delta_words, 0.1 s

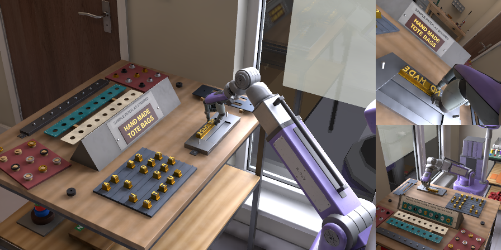R 99 987 1521, -1 100 1, -85 -2 53, 0, tips 15 35 122, 16 63 122, 7 33 70, -8 29 64, -17 31 56. Base. Camera 1021, 1 55 83, 100 -1 0

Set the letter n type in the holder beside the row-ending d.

R right 0 tipaway 0t500499500i500501500m500500500r500500499l500500501 B500500500
